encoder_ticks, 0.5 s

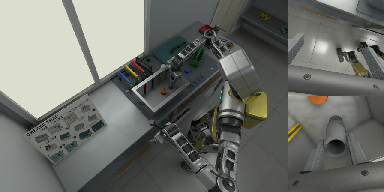R joints 95 51 -104 112 89 -80 16, 407 -208 135, -1 -1 -100, 70 -71 0, 38. L joints -14 112 20 124 110 -64 14, 382 291 262, 24 -19 -95, -43 -90 7, 110. Torso joints 470. Base. Camera 372 624 1219, 16 -49 -86, -95 -33 1
3133,2631,861,3322,3066,1138,2226,38,1888,3319,2278,3457,3300,1315,2208,110,470,0,0,2048

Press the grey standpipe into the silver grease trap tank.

3099,2626,849,3313,3032,1168,2230,29,1888,3319,2277,3457,3300,1315,2208,110,470,0,0,2048
